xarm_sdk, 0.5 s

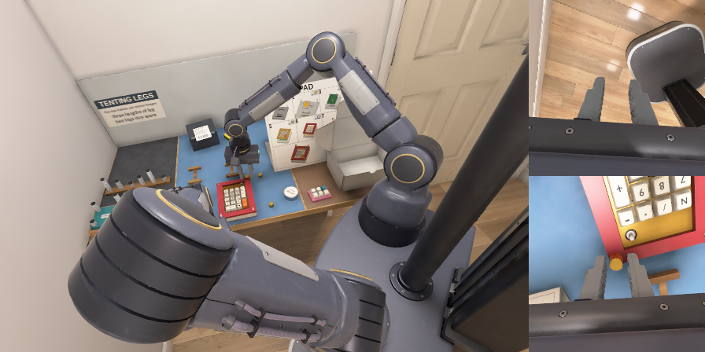R 543 -121 909, 0 0 -100, 83 55 0, 24. L 383 201 975, 0 0 -100, -50 -87 0, 27. Base. Camera 49 366 1590, 45 -54 -71, -82 -56 -10
right.set_servo_cartesian([543.5, -120.8, 908.6, -179.9, -0.1, 123.4])
right.set_gripper_position(184)
left.set_servo_cartesian([382.6, 200.9, 974.7, 180.0, 0.0, -29.9])
left.set_gripper_position(212)
base.move(0.0, 0.0, 0.0)

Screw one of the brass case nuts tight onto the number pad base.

right.set_servo_cartesian([543.7, -121.5, 908.2, -179.9, -0.2, 136.4])
right.set_gripper_position(39)
left.set_servo_cartesian([382.6, 201.1, 974.5, 179.9, 0.0, -29.9])
base.move(0.1, 0.1, 0.0)
